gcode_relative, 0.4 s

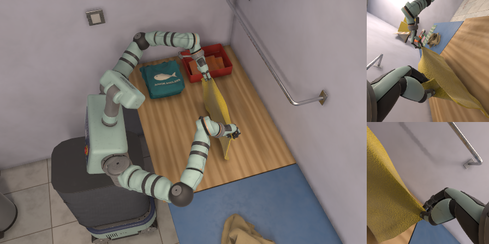R 627 -163 1036, 23 2 -97, 97 7 23, 2, tips 14 34 103, 18 49 105, 3 48 105. L 600 187 1053, 26 -5 -96, -22 97 -11, 0, tips 14 -36 103, 18 -48 105, 4 -49 105. Base. Camera 249 -884 2265, 12 56 -82, 98 -22 0

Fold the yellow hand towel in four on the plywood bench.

T1 G91 G1 X-22.4 Y-1.0 Z-15.8 A-0.2 B3.0 C0.0 S0.0
T2 G91 G1 X-23.0 Y-1.8 Z-15.6 A0.4 B1.8 C0.4 S0.0
